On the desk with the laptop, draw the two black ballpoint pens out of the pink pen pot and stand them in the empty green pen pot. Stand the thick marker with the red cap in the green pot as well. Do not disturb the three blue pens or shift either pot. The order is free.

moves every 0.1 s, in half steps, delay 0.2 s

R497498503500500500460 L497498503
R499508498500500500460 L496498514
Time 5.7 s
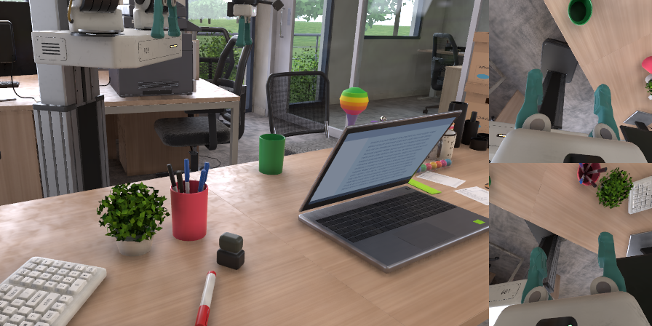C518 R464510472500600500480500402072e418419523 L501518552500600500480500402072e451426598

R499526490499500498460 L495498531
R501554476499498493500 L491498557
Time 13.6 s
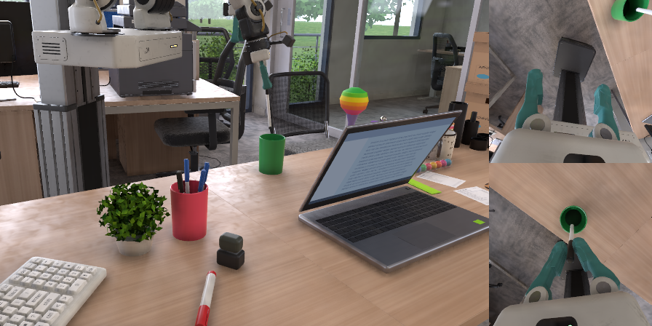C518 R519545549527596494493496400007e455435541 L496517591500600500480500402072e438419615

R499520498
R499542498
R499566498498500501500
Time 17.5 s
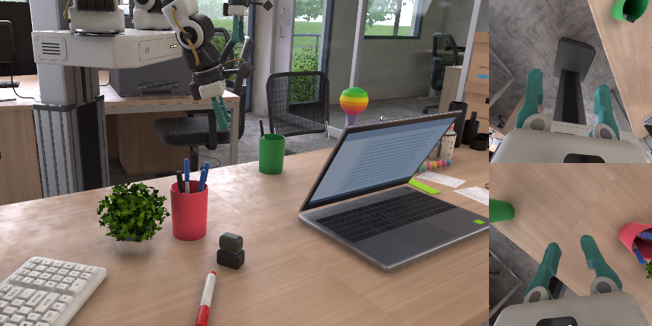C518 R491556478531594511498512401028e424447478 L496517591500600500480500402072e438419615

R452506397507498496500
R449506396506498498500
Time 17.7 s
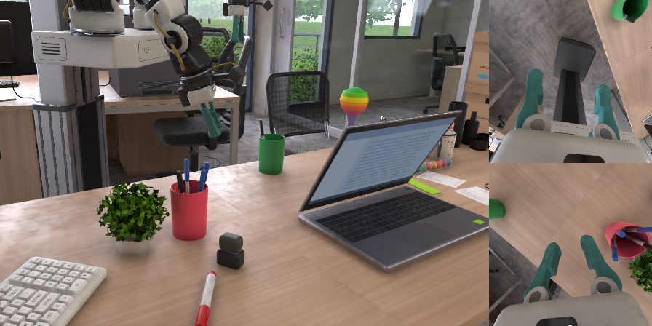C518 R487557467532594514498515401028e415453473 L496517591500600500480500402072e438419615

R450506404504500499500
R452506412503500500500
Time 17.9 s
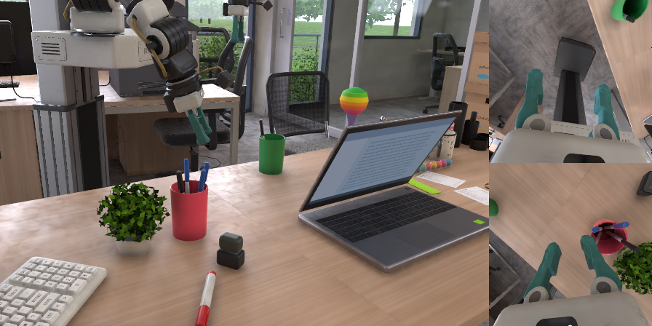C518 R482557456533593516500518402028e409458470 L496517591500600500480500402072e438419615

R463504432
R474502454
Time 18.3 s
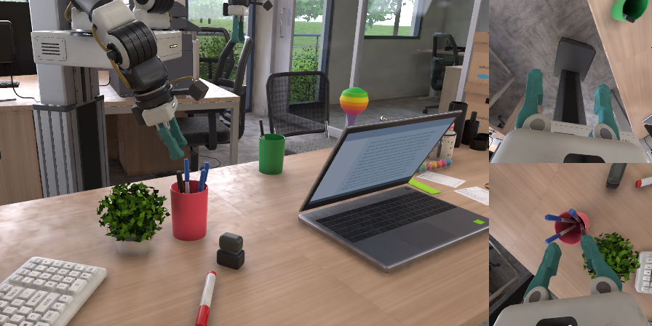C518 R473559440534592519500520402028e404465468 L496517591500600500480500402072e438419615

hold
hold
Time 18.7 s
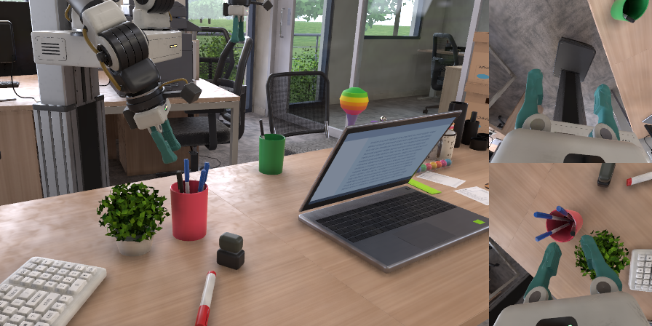C518 R472559438533592518500519402028e404465468 L496517591500600500480500402072e438419615

R506522508
R511544509502498499500
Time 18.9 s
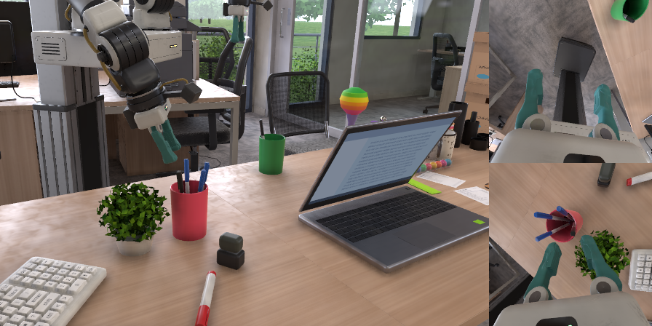C518 R472560438533592518500519402028e404466468 L496517591500600500480500402072e438419615

R513556510
R513554510
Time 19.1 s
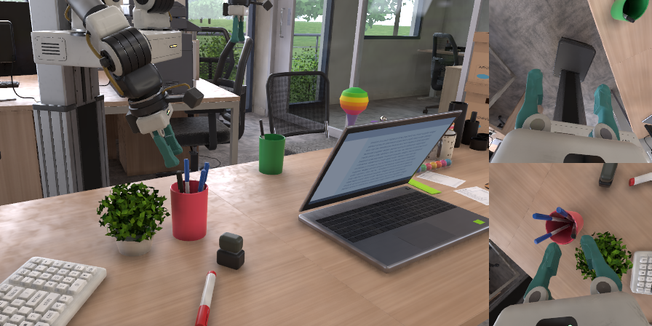C518 R473564439533592519500520402028e406468467 L496517591500600500480500402072e438419615

R509540508
R504526507
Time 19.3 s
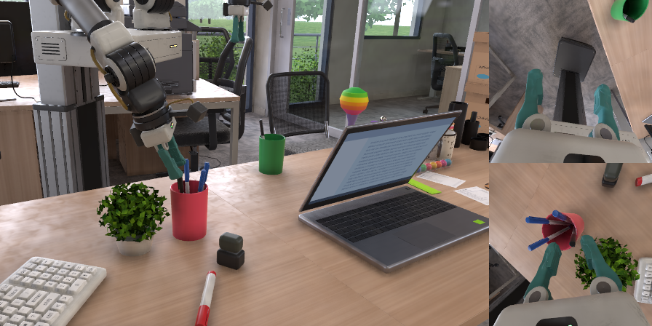C518 R475570440534592520501521402028e408473466 L496517591500600500480500402072e438419615

R501514504
hold
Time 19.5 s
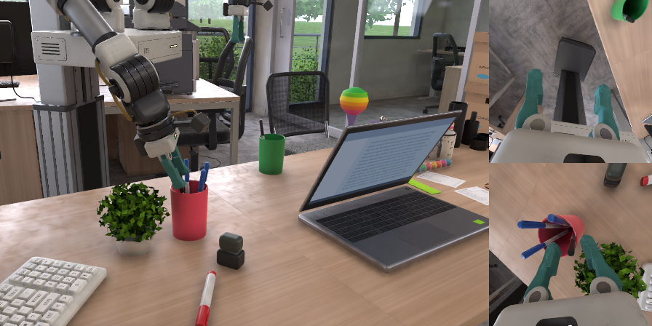C518 R476573440534592520501521402028e409475465 L496517591500600500480500402072e438419615

R500500503
hold
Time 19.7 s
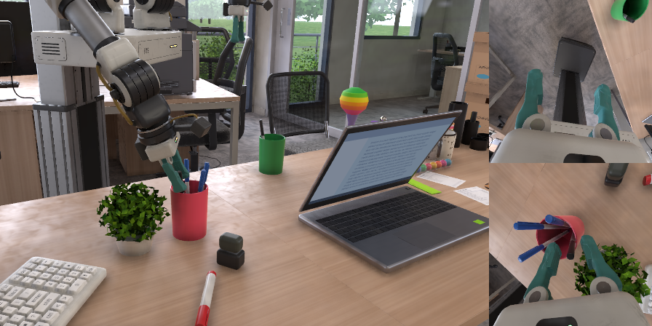C518 R476574440534592519501520402028e409475465 L496517591500600500480500402072e438419615

R500498503500500500472
hold
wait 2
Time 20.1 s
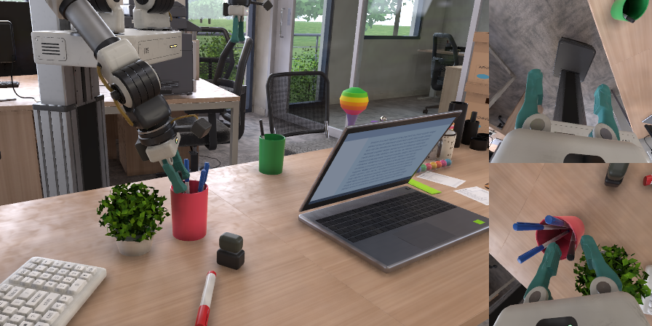C518 R476574440534592519501520402028e409475465 L496517591500600500480500402072e438419615

hold
hold
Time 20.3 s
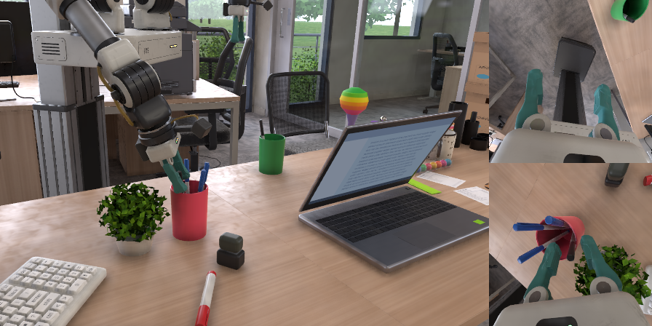C518 R476574440534592520501520402019e409475465 L496517591500600500480500402072e438419615

hold
hold
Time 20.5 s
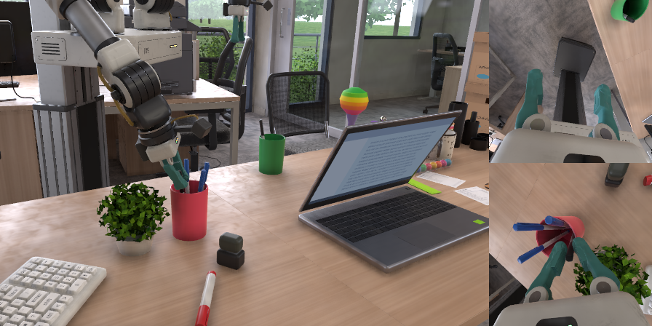C518 R476574440534592520501520402007e409475465 L496517591500600500480500402072e438419615

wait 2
R498478501
R498454501e488474505
R498422501e482454510
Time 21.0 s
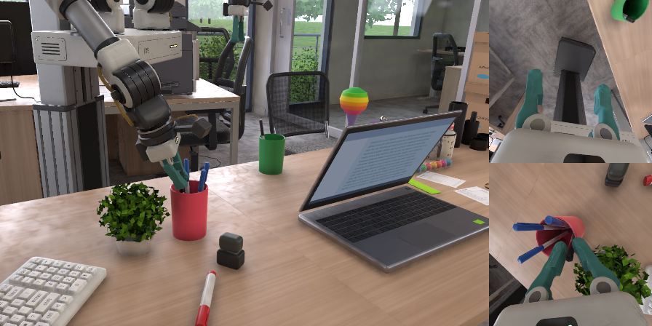C518 R476573440534592519501520402007e409475465 L496517591500600500480500402072e438419615

R498398504e477438517
R503386516e483428523
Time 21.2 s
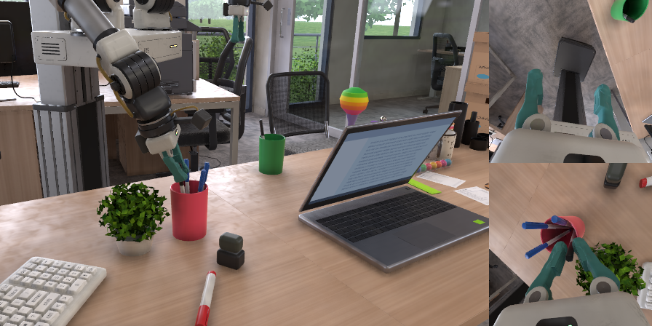C518 R476566440534592519501520402007e407470466 L496517591500600500480500402072e438419615

R512388532e488426529
R526408559501498502500e500432531
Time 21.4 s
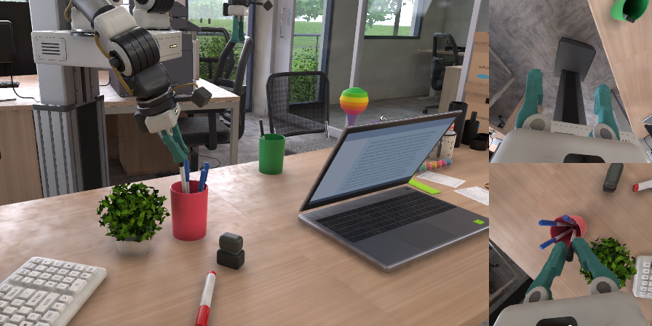C518 R476555441534592519501520402007e405463468 L496517591500600500480500402072e438419615

R539434583
R546460600497496503500
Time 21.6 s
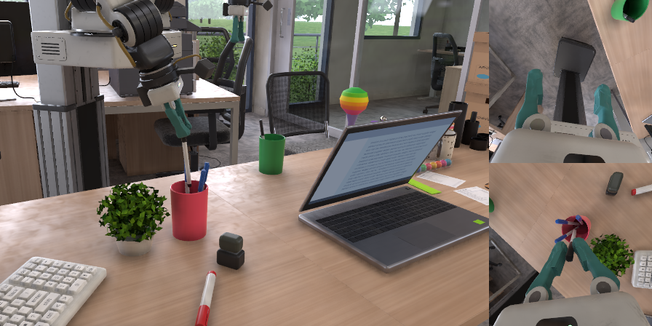C518 R478546446533592519501520402007e405456472 L496517591500600500480500402072e438419615

R548478609495496504500
R549492613493494504500
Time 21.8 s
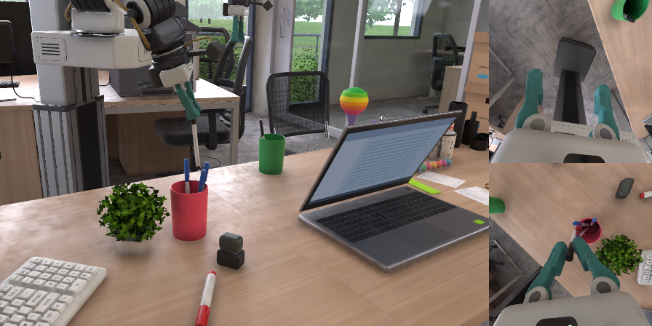C518 R483541455532593518501519402007e408450475 L496517591500600500480500402072e438419615

R550498612491492505500
R549500610490490506500
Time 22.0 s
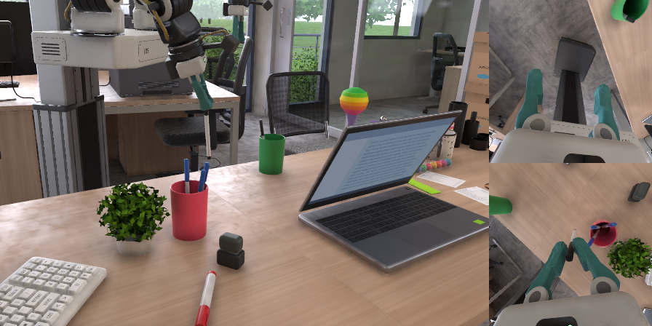C518 R488541465531594516503516401007e413445478 L496517591500600500480500402072e438419615

R548502609490492506500
R548502609490492506500
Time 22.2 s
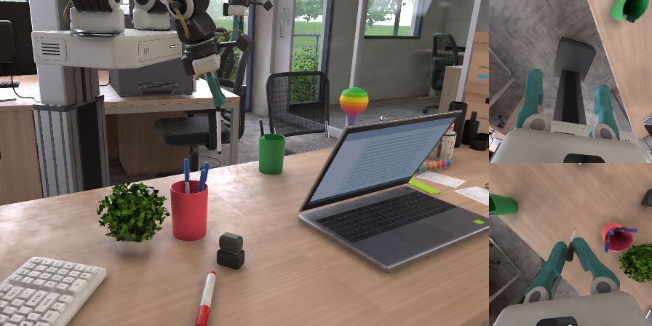C518 R494541476528595514506513401007e420441482 L496517591500600500480500402072e438419615

R548502609490492506500e575482549
R546502610490492506500
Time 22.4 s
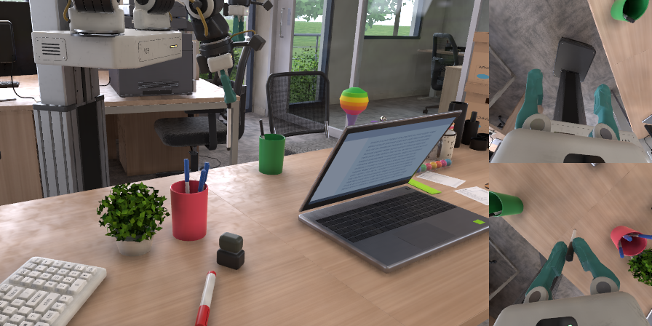C518 R499542487526596511508510401007e428439487 L496517591500600500480500402072e438419615

R548502609490492506500
R548500609490490506500
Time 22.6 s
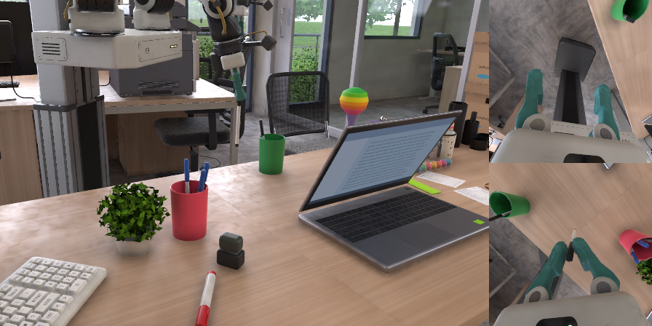C518 R504542497523597509510507401007e435437492 L496517591500600500480500402072e438419615

R548500609488490508500
R548502609490492506500
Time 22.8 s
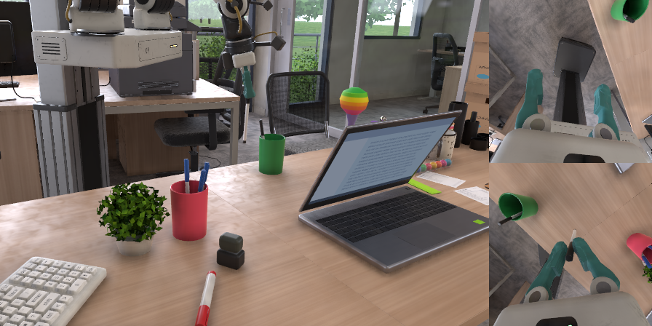C518 R509543508520598506513503401007e443437498 L496517591500600500480500402072e438419615

R549502610490492506500
R548502609490492506500e561526556
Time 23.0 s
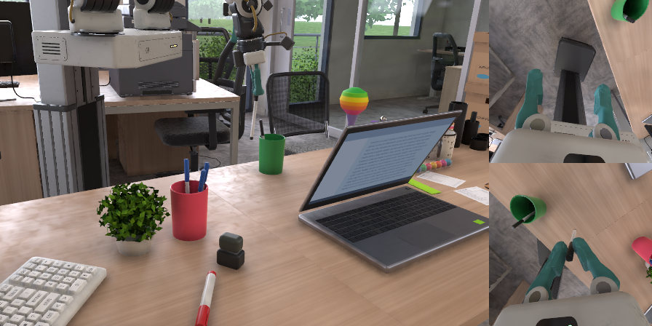C518 R514543518517598503516500401007e449438504 L496517591500600500480500402072e438419615

R547502607490492503500e557532554
R545502603493494501500
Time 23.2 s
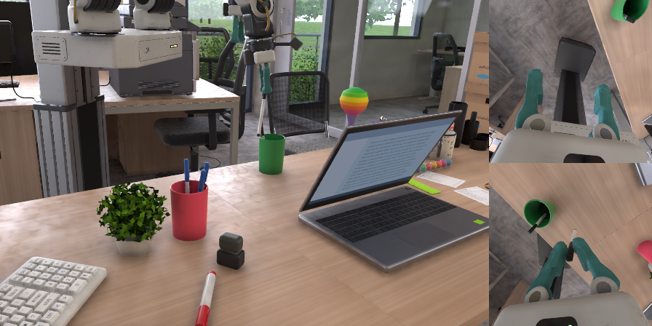C518 R519543529514599500519497402007e456440510 L496517591500600500480500402072e438419615

R542502596496496501500
R533500577
